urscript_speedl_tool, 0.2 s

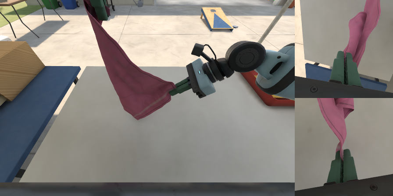R 91 303 285, -72 69 7, 1 -9 100, 2. L -98 75 309, 0 97 25, -12 25 -96, 3. Base. Head 0 50. Camera 531, 0 77 64, 100 0 0

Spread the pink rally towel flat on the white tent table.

speedl(in_tool([-0.009, 0.033, -0.126, -0.07, -0.47, -0.09]), a=5) # right
rq_move(254) # right
speedl(in_tool([-0.051, 0.008, 0.048, -0.01, 0.04, -0.36]), a=5) # left
rq_move(250) # left
set_base([0.000, 0.000, 0.00])
set_head([0.00, 0.00])
